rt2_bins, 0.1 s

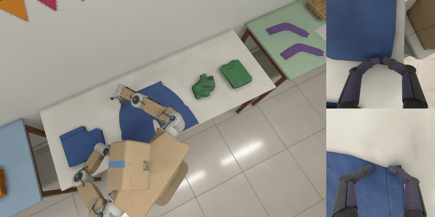R 542 -276 16, 18 18 -97, 72 -69 0, 35, tips 0 -27 145, 0 25 145. L 265 2 14, -13 -22 -97, -88 48 0, 2, tips 0 11 143, 0 -8 144. Base. Camera -96 -38 1512, 21 -25 -94, -81 -58 -2

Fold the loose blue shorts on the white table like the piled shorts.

0 128 128 127 128 128 128 212 128 135 126 128 118 126 128 128 128 128 128 128 224 128 131 129 128 124 129 128 128 128
